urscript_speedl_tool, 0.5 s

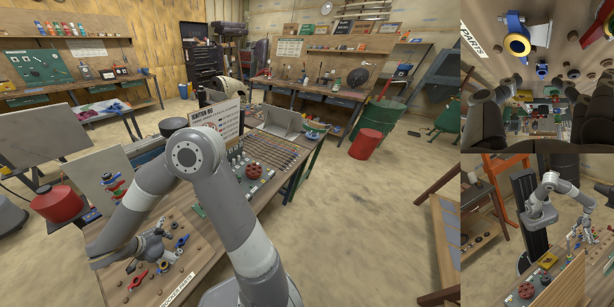R -240 701 294, 36 85 39, -71 -2 70, 58, tips 0 -42 176, 30 122 159, 0 39 178, -30 124 157. Camera 769, 0 60 80, 100 0 0

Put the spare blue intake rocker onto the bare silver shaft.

speedl(in_tool([0.006, 0.025, 0.000, -0.03, 0.00, -0.03]), a=5)
rq_move(158)
set_thumb([0.000, 0.000, 0.000])
set_index([0.000, 0.000, 0.000])
set_middle([0.000, 0.000, 0.000])
set_ring([0.000, 0.000, 0.000])
